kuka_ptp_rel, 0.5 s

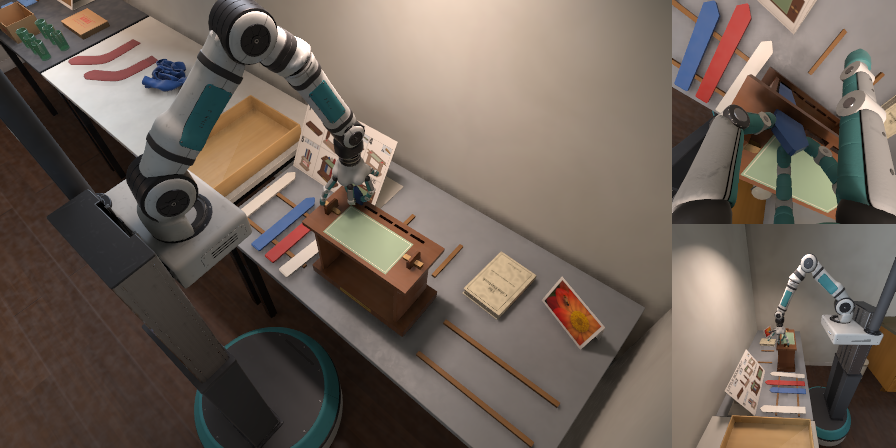R joints 14 40 116 0 23 94, 506 -107 317, 0 0 -100, -30 -95 0, 35, tips 0 -29 146, 99 -32 140, 18 25 146, -10 14 142, -89 -29 145. Torso joints 972. Base. Camera -127 -747 1365, 39 46 -79, 67 -73 -9

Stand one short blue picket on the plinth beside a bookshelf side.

PTP_REL {A1 -0.22, A2 1.07, A3 0.00, A4 -0.80, A5 -1.42, A6 0.97}
GRIP(20.0)
